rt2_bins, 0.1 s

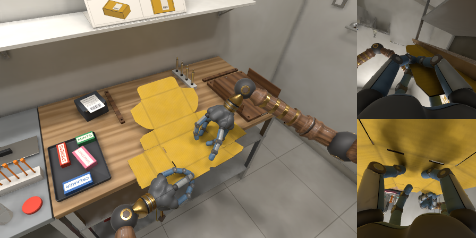R 703 -60 885, 1 59 -81, -87 40 28, 166, tips 0 -51 178, 31 0 179, 0 134 164, -30 0 179. L 582 86 871, 18 -96 -21, 40 27 -88, 3, tips 0 12 178, 12 1 177, -1 -10 178, -11 0 178. Base. Camera 263 338 1607, 60 -36 -72, -49 -87 3

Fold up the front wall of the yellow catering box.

0 128 128 128 128 128 128 14 128 126 128 129 128 128 128 130 126 128 128 128 130 128 130 128 142 128 255 128 128 128 128 128 128 128 128 128 128 128 128 128 128 128
